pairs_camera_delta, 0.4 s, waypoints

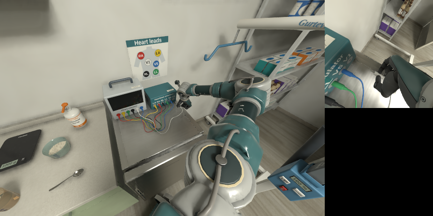R 135 -4 836, -40 62 67, 83 -6 55, 0, tips 18 35 106, 19 55 108, 6 45 63, -10 43 56, -22 42 51. Base. Head -53 44. Camera 1470, 0 -71 -70

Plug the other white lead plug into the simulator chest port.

position x=-23 y=-33 z=+35 thumb thumb_x=+3 thumb_y=+18 thumb_z=-12 index index_x=+4 index_y=-18 index_z=-14 middle middle_x=+0 middle_y=-1 middle_z=+1 ring ring_x=+0 ring_y=+0 ring_z=+0 little little_x=+1 little_y=-1 little_z=+1 | base forward=+0 left=+0 turn_left=+0.0
